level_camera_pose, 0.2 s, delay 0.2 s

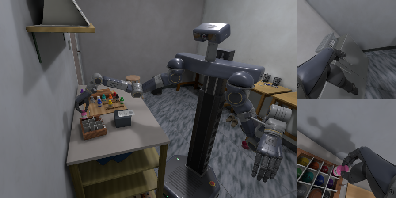R -425 558 943, 0 100 -1, -95 0 -33, 13, tips 15 32 124, 24 58 125, 6 61 125, -10 43 56, -22 42 51. L 443 508 453, -12 98 -16, 58 20 79, 96, tips 15 12 123, 21 -106 124, 4 -106 125, -13 -107 122, -28 -104 102. Base. Camera 680, 1 44 90, 100 -3 0
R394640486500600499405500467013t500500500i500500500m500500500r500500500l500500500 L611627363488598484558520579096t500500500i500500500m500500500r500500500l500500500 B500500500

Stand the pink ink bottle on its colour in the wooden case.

R394642485496600502405497468000t502513496i499493497m500493497l501499501
